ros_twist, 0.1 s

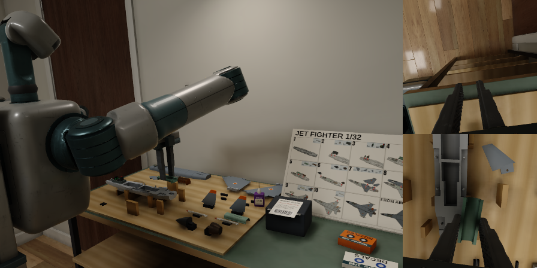R 535 -11 915, 0 -2 -100, 99 -11 0, 33. L 496 434 888, 0 0 -100, 100 0 0, 24. Base. Camera -350 -816 1315, 80 57 -20, 57 -82 -6

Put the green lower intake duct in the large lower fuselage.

right_twist: {linear: {x: -0.061, y: 0.219, z: 0.007}, angular: {x: 0.02, y: 0.01, z: 0.14}}
right_gripper: {position: 0.029}
left_twist: {linear: {x: 0.000, y: 0.000, z: 0.000}, angular: {x: 0.00, y: 0.00, z: 0.00}}
left_gripper: {position: 0.024}
cmd_vel: {linear: {x: 0.000, y: 0.000}, angular: {z: 0.00}}
